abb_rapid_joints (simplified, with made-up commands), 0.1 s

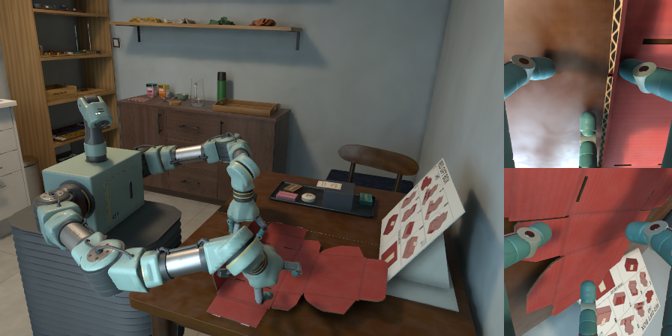R joints 92 36 -71 52 147 -98 -27, 667 -210 66, 20 69 -69, 19 67 72, 76, tips 0 -45 146, 40 23 147, -40 23 146. L joints 105 9 -93 80 -113 112 58, 523 -3 13, 2 1 -100, 91 42 3, 65, tips 0 40 143, 36 -21 144, -36 -20 143. Torso joints 65. Base. Camera 793 -962 620, -24 91 -34, 96 27 4
T_ROB_R: MoveAbsJ [91.7,36.3,-70.7,51.9,147.2,-97.9,-27.4], v10, fine, tool0;
T_ROB_R: g_MoveTo 75.9;
T_ROB_R: Set_thumb [0.0,-45.4,146.2];
T_ROB_R: Set_index [40.2,23.2,146.6];
T_ROB_R: Set_middle [-39.8,23.2,146.2];
T_ROB_L: MoveAbsJ [105.4,9.4,-93.4,79.8,-113.2,112.0,58.2], v10, fine, tool0;
T_ROB_L: g_MoveTo 65.4;
T_ROB_L: Set_thumb [0.0,39.8,142.9];
T_ROB_L: Set_index [35.9,-20.7,143.6];
T_ROB_L: Set_middle [-35.6,-20.2,143.1];
Set_torso [65.3];
Set_base [0.0,0.0,0.0];

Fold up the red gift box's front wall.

T_ROB_R: MoveAbsJ [91.8,36.4,-70.7,52.2,147.2,-97.8,-27.3], v20, fine, tool0;
T_ROB_R: g_MoveTo 76.6;
T_ROB_R: Set_thumb [0.0,-45.6,146.2];
T_ROB_R: Set_index [39.7,23.3,146.2];
T_ROB_R: Set_middle [-40.3,23.5,146.2];
T_ROB_L: MoveAbsJ [105.5,9.1,-93.5,77.9,-111.8,112.4,54.4], v80, fine, tool0;
T_ROB_L: g_MoveTo 58.0;
T_ROB_L: Set_thumb [0.0,34.8,135.9];
T_ROB_L: Set_index [32.2,-18.3,138.2];
T_ROB_L: Set_middle [-31.6,-18.2,137.1];
Set_base [0.0,-0.1,0.0];
